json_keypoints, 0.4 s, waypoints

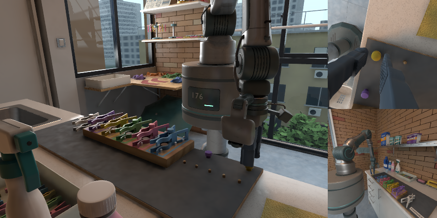R 429 272 47, 0 0 -100, 100 -2 0, 30. Base. Camera 967 414 347, -76 -58 -28, -60 80 -3
{"arm": {"points": [429.4, 272.1, 167.5, 404.7, 272.7, 47.5, 454.2, 271.5, 47.5]}, "base": [0.0, 0.0, 0.000]}

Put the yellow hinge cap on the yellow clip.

{"arm": {"points": [427.7, 272.9, 148.6, 403.0, 273.3, 28.7, 452.5, 272.2, 28.6]}, "base": [0.0, -0.1, 0.000]}
